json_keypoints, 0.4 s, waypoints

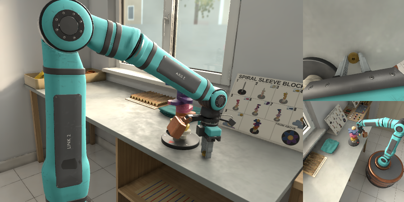R 552 -141 18, -1 0 -100, -51 -86 0, 31. Base. Camera -186 -596 467, 66 70 -28, 73 -68 3
{"arm": {"points": [552.4, -141.4, 137.9, 564.8, -119.3, 17.8, 538.6, -163.1, 17.9]}, "base": [0.0, 0.0, 0.000]}

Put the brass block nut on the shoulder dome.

{"arm": {"points": [559.3, -116.8, 286.8, 568.1, -97.8, 166.8, 548.7, -135.4, 166.8]}, "base": [0.1, 0.0, 0.000]}
